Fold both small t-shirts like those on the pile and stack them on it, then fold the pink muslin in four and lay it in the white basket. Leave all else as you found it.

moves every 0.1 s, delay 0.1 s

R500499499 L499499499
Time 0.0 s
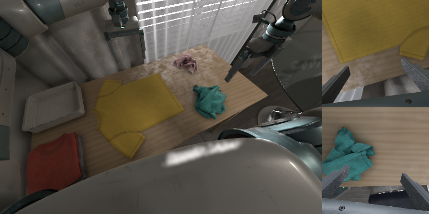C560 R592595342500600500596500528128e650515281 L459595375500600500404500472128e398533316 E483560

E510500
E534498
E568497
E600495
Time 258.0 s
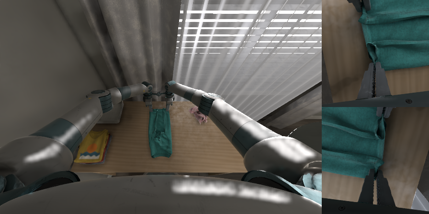C555 R513705384495599490496510599007e563608325 L477705381507599490503490401004e423603327 E500554

R501462488505500501500 L500464487505500501500
R501462484505500501500 L501463484505500500500
R501465480505501501500 L501465481504500500500
R501467478504501500500 L501467478504500500500
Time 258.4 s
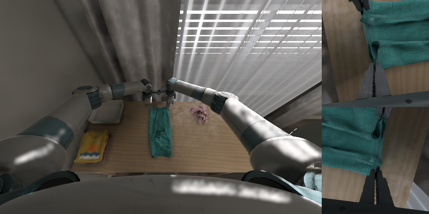C555 R513694380494600496496504600005e574606325 L477694378507600497503496400004e413598328 E500554

R501469475504500500500e529491498 L501470475504500500500
R502471473504500500500e527491497 L501472472505500500500
R502474470504500500500 L501473470505499500500
R502476468504500501500 L501475468504499500500
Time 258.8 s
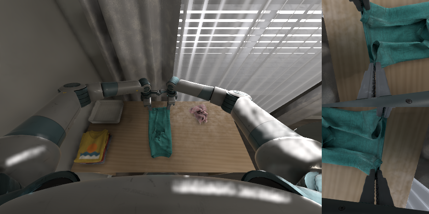C555 R513682371494600502497498600005e588602323 L478682368507600504503503400004e401592327 E500554

R502478467504500500500 L501478467504499500500
R502480466504500500500 L501481466504500500500
R502483465504501500500 L501483465504500501500
R502485463504501500500 L502485464504500501500
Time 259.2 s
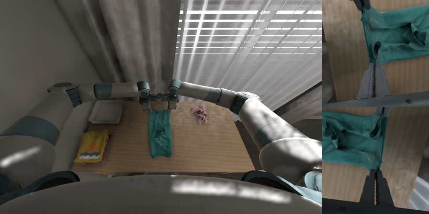C555 R514676361493600507497493600005e594602321 L478676358507599508504508400004e396590325 E500554

R501488462504500500500 L502487463504500500500
R502490461504500500500 L502490461504500500500
R502492461504500500500 L501492461504500500500
R502494461504500500500 L501495461504499501500
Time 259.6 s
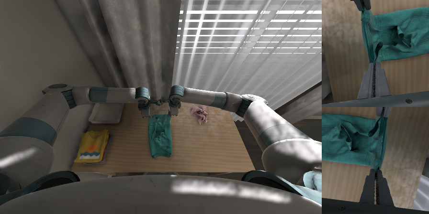C555 R514672346493599513497487599005e601603317 L478672344506599514504514401004e391591323 E500554

R502497461504500500500 L501497461504499501500
R502499462504500500500 L502499462504500500500
R502500468504500500500 L501500467504500500500
R501501474503500500500 L500502474
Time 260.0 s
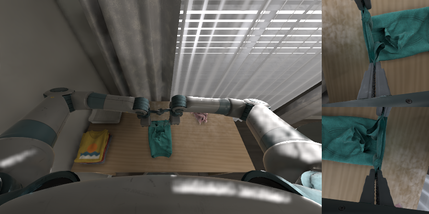C555 R515671335493598518497482598004e603606314 L479671333506598519504518402004e391594321 E500554

R500501485 L500501485
R500500493 L501500493
hold
hold
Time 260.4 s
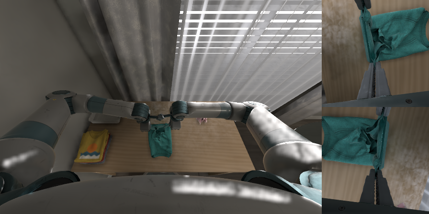C555 R515671330493598520497480598004e604608312 L479672328506598520505520402004e391597320 E500554

L500499499501500500500
hold
hold
hold
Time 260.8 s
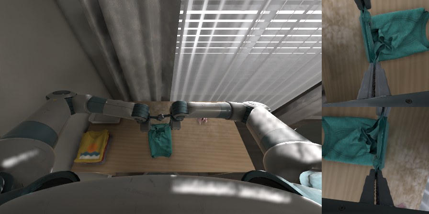C555 R515671330493598519497480598004e604608312 L479672328506598521505520402004e391597320 E500554

hold
R500500500 L499500500
R500501500
hold
L500500499
hold
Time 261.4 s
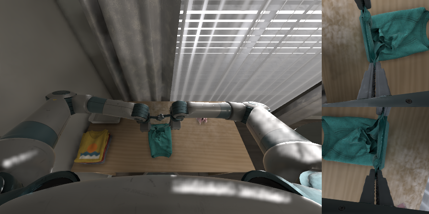C555 R515672330493598519497480598004e604608312 L479672328506598521505520402004e391597320 E500554

hold
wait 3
R500500494501501500500e501499501 L501500494
R500501488502501501500 L501501488501500500500
R501503480503501501500 L502503479503500500500e504507499
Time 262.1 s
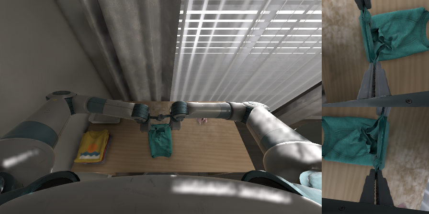C555 R515672329493598520498480598004e604608312 L479672327506598521505520402004e391597320 E500554

R501505474504500500500 L502505474504499500500e505511497
R501507470504500500500 L502507470504499500500e507516495
R501509470504500500500 L501509470503499500500
R501511471504501500500 L501511470504500501500
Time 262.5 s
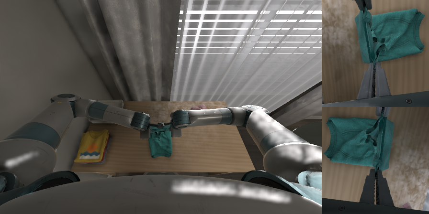C555 R515674321493597524498476597004e605612310 L479674319506597525505524403004e393601319 E500554

R501513472504501500500 L501513472504500501500
R501516472504501500500 L502516473504500501500
R501518474504500500500 L501517474504500500500
R501519475505500500500 L501519475504500500500
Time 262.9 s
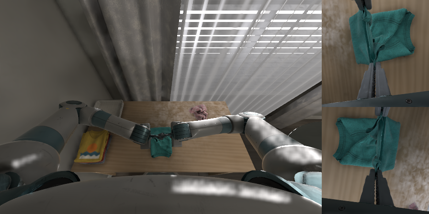C555 R516679312493596529499471596004e604618304 L480679309505596529505529404003e396609316 E500554

R501521477505500500500 L501521476504500500500
R501523479505500500500 L501523479505499500500e507521486
R501524481504500500500 L501524481505500500500e512511496
R501526484504500501500 L502526483505500500500e529489522
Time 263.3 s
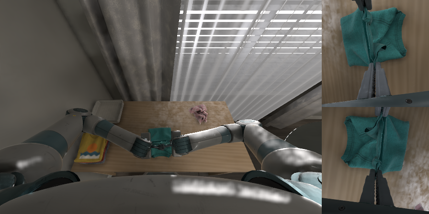C555 R516687304493594534499466594004e604625298 L480687302505594534506534406003e398617311 E500554

R501527486504500501500 L502527485504500500500e552468546
R501528489505500501500 L501528489504500500500e573456555
R501528491505500500500 L498528493503499501500e582457548
R500525494504500500500 L497525496503499502500e571469531
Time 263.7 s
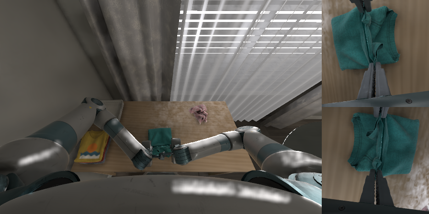C555 R516698299492592540500460592004e604631290 L481698297506591541506540409003e421607325 E500554

R500519496503500500500 L497519498e552482516
R499511497 L498511499e528491507
R499505498 Le512496503
hold
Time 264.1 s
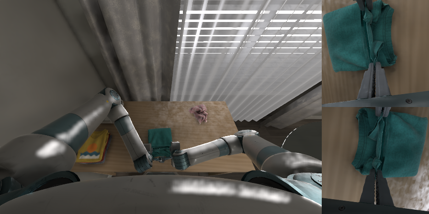C555 R516703299492591542500458591004e603633288 L480703297504591542506542409003e433603329 E500554

hold
hold
L500499499501500500500
hold
hold
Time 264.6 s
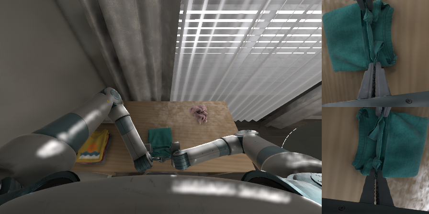C555 R516703298492591542500458591004e603633288 L480703297504591542506542409003e434603329 E500554

hold
hold
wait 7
R500499499501500500514 L499500499500500500515
hold
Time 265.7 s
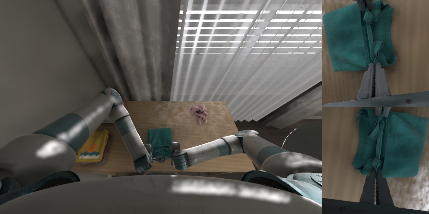C555 R516703299492591542500458591004e603633288 L480703296504590542506542409003e434603329 E500554

hold
hold
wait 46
R499500499499500500500 L500499498499500500500
R499499498497500500500 L499499497497500499500e490498500
